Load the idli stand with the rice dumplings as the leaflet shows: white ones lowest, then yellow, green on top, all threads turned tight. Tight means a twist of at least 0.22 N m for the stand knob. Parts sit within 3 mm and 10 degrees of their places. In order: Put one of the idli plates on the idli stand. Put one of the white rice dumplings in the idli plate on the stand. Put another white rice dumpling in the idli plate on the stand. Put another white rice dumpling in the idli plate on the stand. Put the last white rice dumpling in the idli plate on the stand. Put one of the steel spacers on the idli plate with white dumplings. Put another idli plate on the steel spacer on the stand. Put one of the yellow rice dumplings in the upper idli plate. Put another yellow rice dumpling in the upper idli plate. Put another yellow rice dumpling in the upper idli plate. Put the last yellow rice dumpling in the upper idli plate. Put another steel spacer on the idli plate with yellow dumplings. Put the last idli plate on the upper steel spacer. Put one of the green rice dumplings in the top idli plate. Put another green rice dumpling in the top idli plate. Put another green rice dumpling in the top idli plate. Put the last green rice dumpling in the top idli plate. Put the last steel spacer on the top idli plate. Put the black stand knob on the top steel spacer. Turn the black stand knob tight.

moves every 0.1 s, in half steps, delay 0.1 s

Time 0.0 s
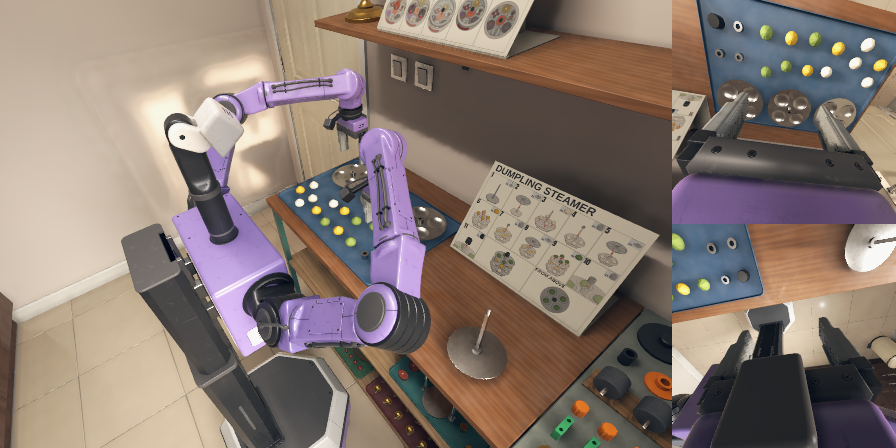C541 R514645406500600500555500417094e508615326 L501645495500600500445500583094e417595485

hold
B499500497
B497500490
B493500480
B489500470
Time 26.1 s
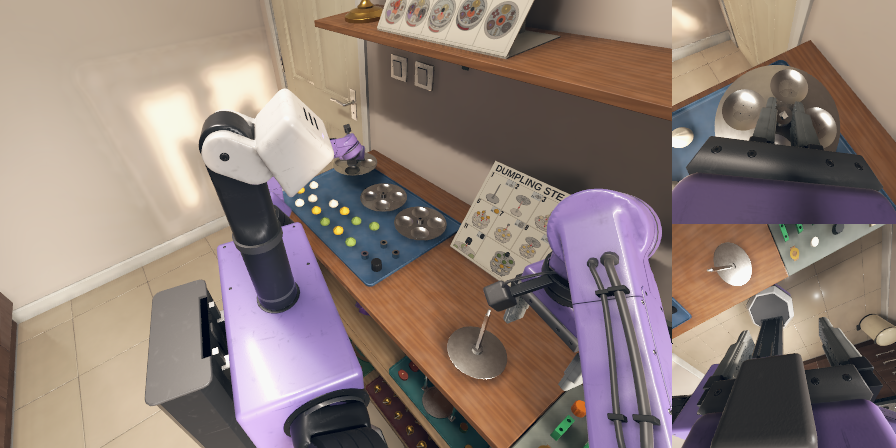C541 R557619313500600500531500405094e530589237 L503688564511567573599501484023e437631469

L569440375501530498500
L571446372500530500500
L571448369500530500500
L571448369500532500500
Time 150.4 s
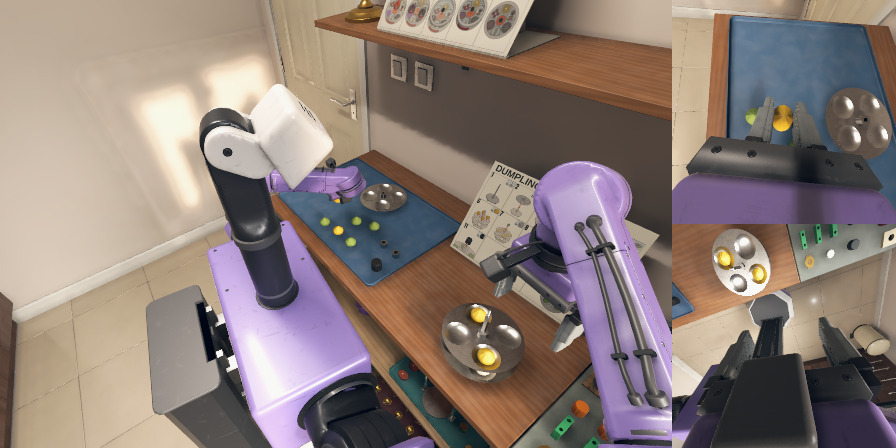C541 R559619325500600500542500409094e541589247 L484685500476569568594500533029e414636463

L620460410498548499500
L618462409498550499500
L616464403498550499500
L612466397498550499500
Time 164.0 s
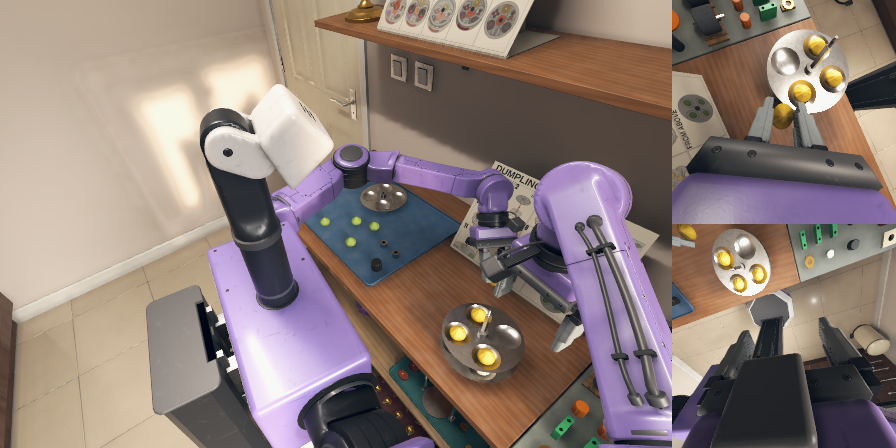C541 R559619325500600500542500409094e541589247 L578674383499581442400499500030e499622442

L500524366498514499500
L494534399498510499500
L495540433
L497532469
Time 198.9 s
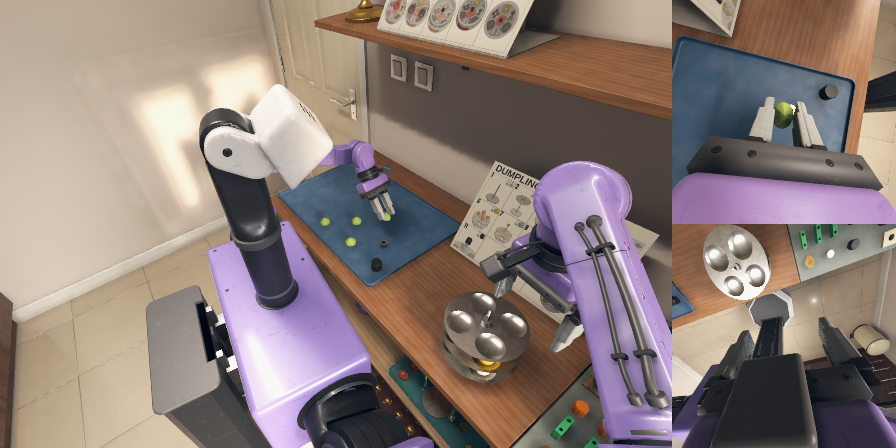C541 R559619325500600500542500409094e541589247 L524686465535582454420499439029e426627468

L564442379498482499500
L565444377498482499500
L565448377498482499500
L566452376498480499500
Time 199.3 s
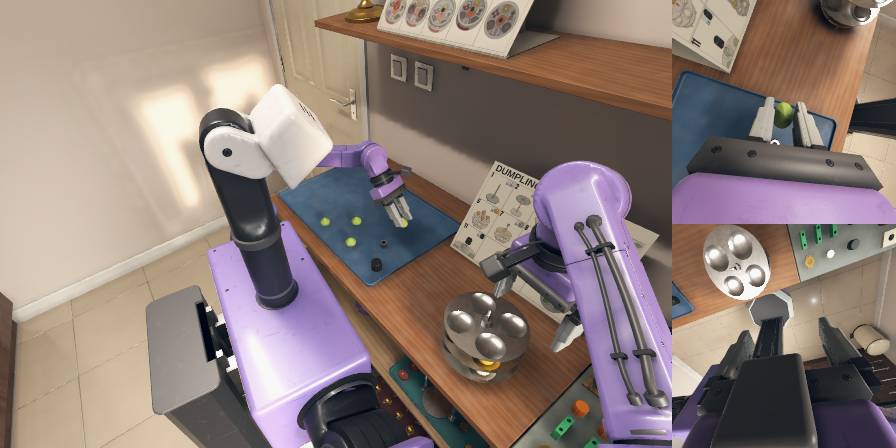C541 R559619325500600500542500409094e541589247 L535677446539581457427499431029e429624468

L566456376498480499500
L566460373498480499500
L566466373498482499500
L567470371501482498500e598446485
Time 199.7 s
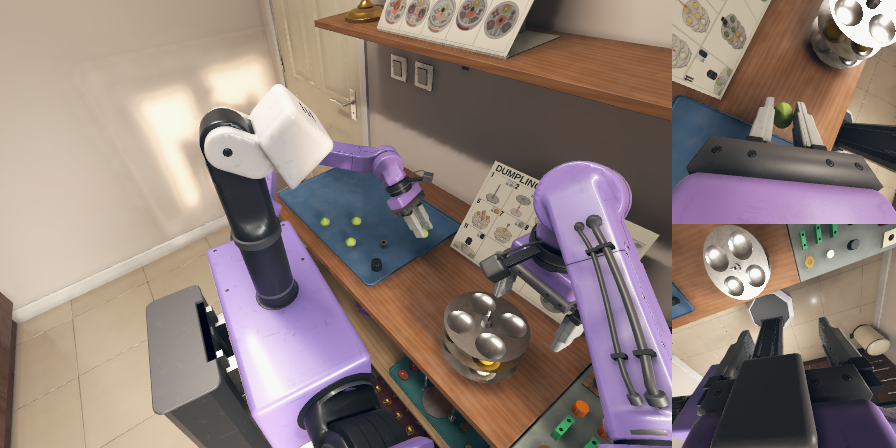C541 R559619325500600500543500409094e541589247 L546669426544581462435499424029e439617468

L567474371501480498500
L568480370498480499500
L569484368498480499500
L571490369498480499500
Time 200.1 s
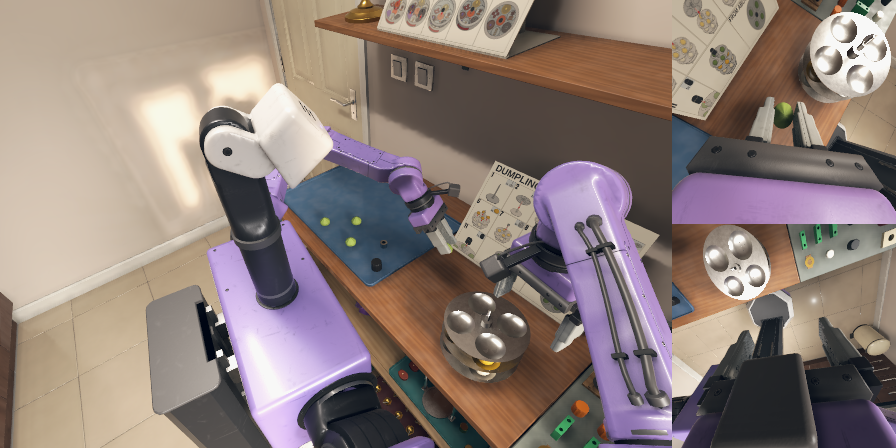C541 R559619325500600500543500409094e541589247 L556665405548582467444500417029e456608465

L569494368498480499500
L571498369499480497500
L569498368499482497500
L568500370501482498500
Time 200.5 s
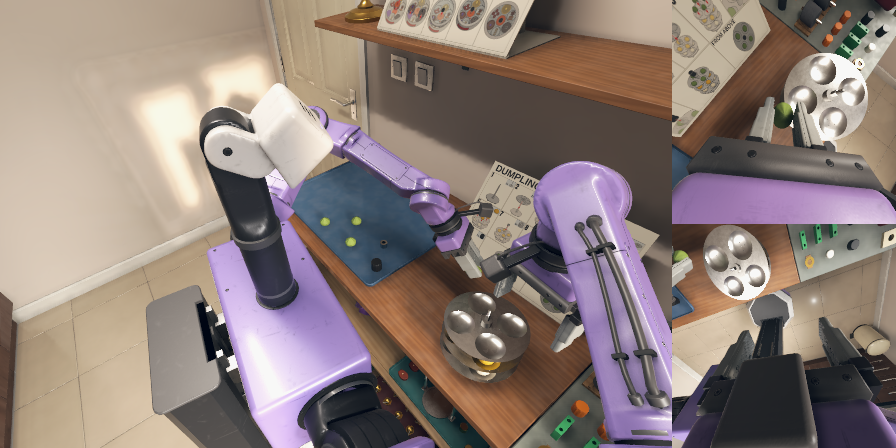C541 R559619325500600500543500409094e541589247 L568664384551581473454500411029e475599454

L566504373500482500500
L563510381498482499500
L548522409498486499500
L532532439
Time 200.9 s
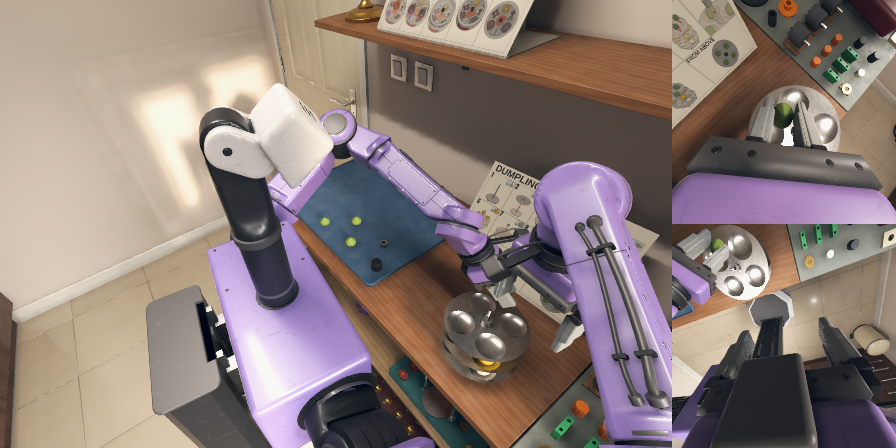C541 R559619325500600500542500409094e541589247 L578665364554582478463500407029e492596437

L516528470
L508518488
hold
hold
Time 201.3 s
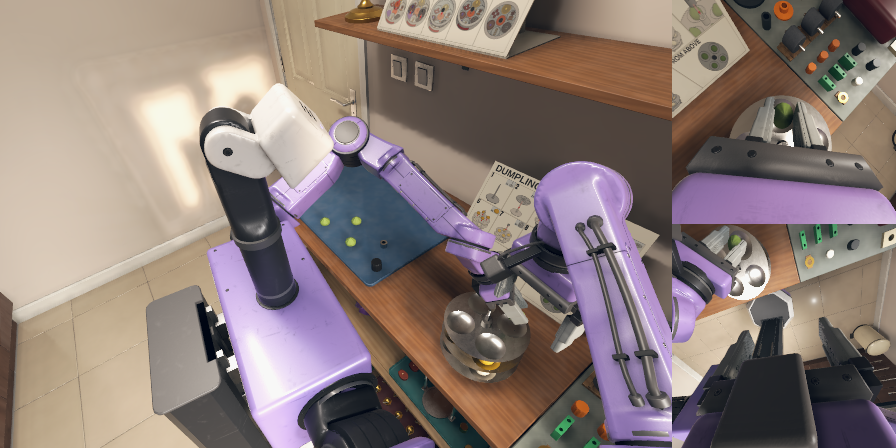C541 R559619325500600500543500409094e541589247 L581669359555581479465499406029e499597430

L500500500
hold
L500508500
L500522500501500498500
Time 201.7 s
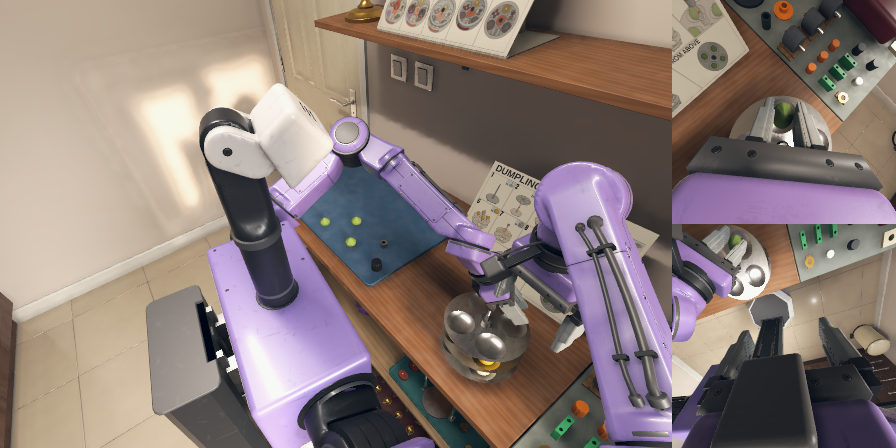C541 R559619325500600500543500409094e541589247 L581669359555581479465499406029e499598430

L500534500
L500540500
L500536500
L500530500
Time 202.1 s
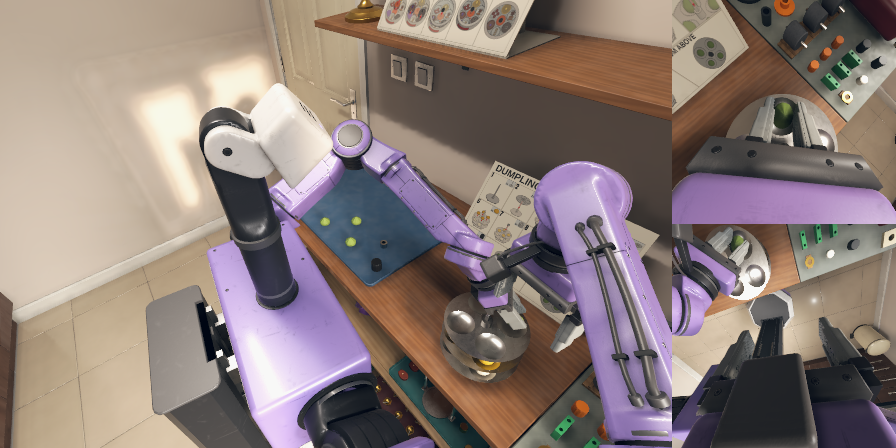C541 R559619325500600500542500409094e541589247 L581675359555581479465500406029e500599430

L500518500500500500514
L500510500
hold
hold
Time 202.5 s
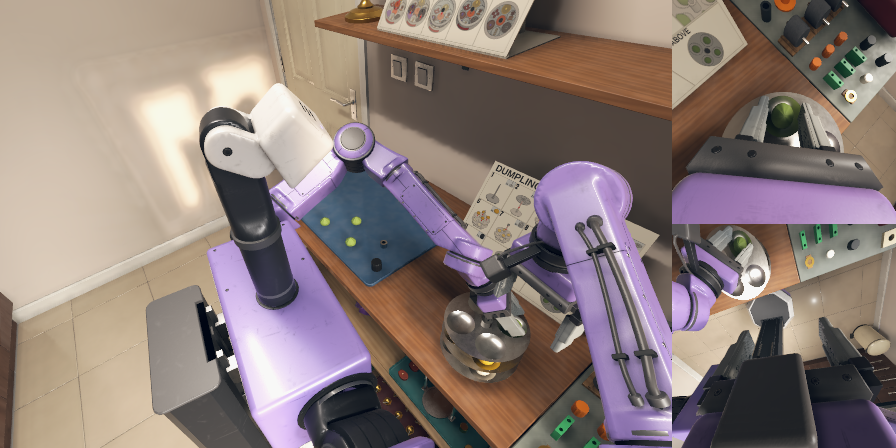C541 R559619325500600500542500409094e541589247 L581678359555581479465500406043e501601429

L500490500
L499470502
L495444511502498501500
L485422529502498504500
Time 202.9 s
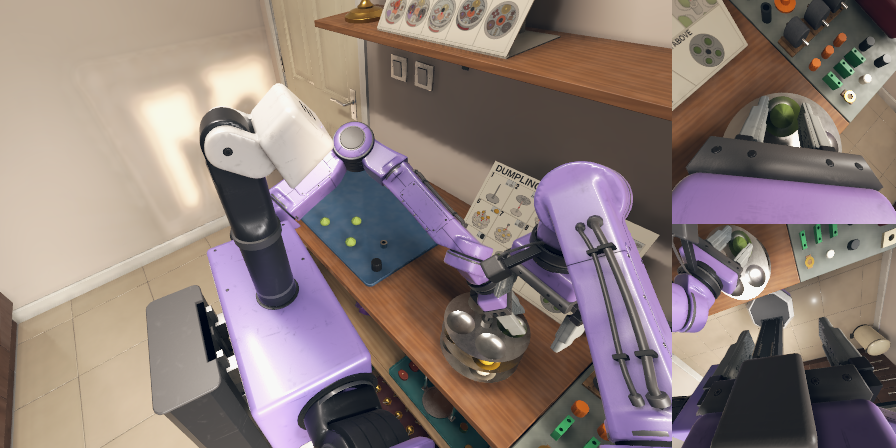C541 R559619325500600500543500409094e541589247 L581675359555581480465500406043e501600429

L470426554502496508503
L453448586504494512500e436466558
L440476612503492517500e428478569
L434494627505492518500e421486572
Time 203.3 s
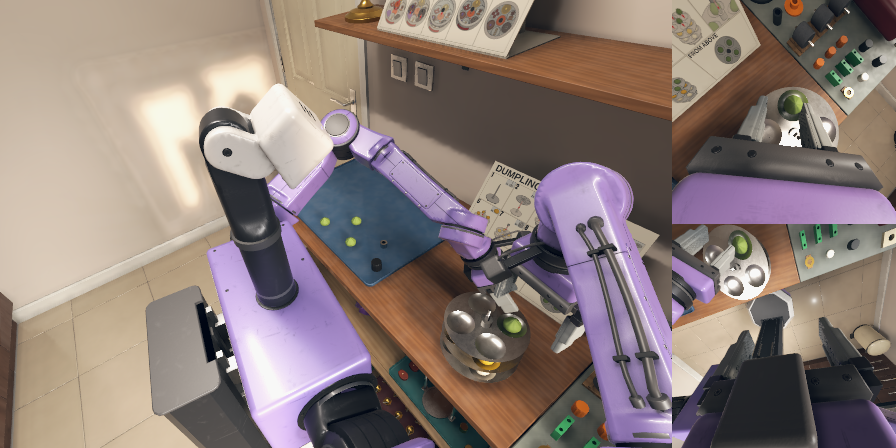C541 R559619325500600500542500409094e541589247 L576665368552583482467500405046e494595435

L431502632505492521500
L431502632505492521500
L429504631507490522503
L427504630507490522500
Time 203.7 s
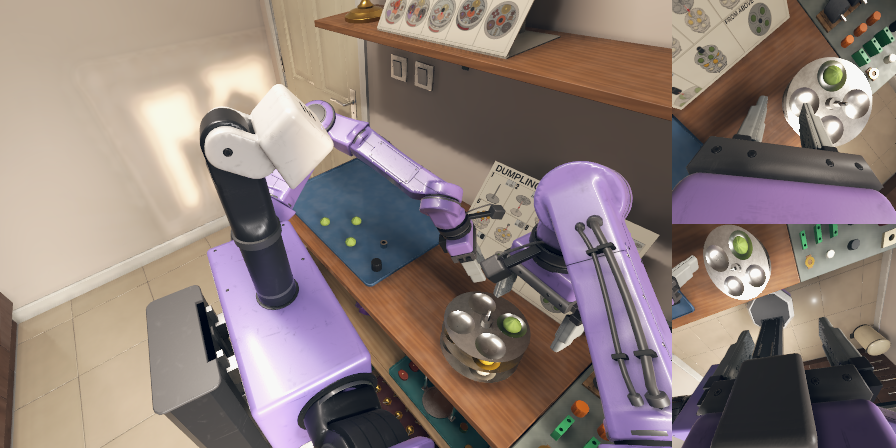C541 R559619325500600500543500409094e541589247 L566664389544589486472499404046e481593447

L426508629506490523500
L423510629506490523500
L420514627506490523503
L418516623507490522500
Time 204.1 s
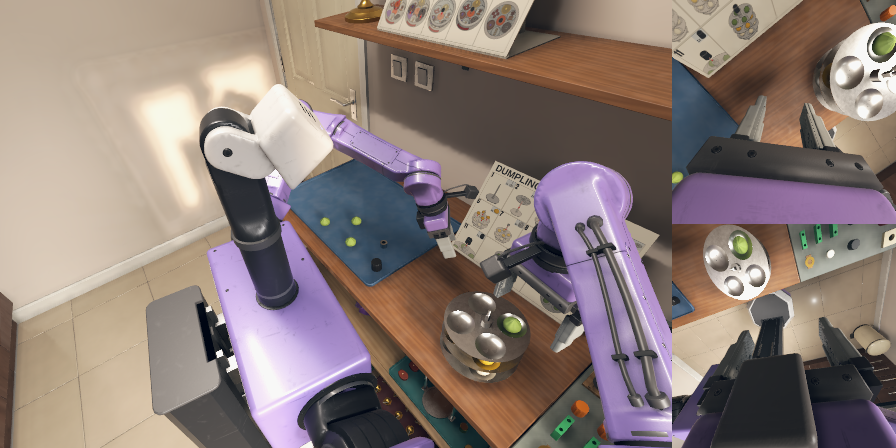C541 R559619325500600500542500409094e541589247 L554665410534594491477499403052e467595456

L413520620507490522500
L409522617505490521500
L406526615504490522500
L406528612504490522500
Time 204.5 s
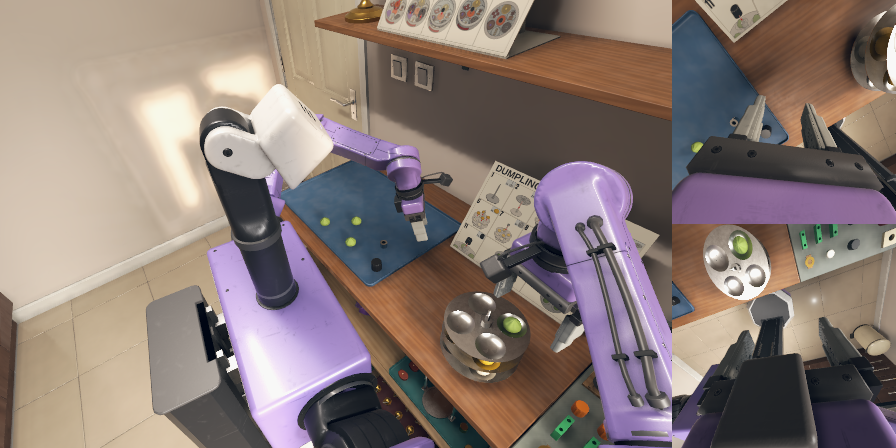C541 R559619325500600500543500409094e541589247 L540668429524597496483500402052e452598462

L402532610503490524500
L402534607501490523500
L398538605502490521500
L396540601502492521500
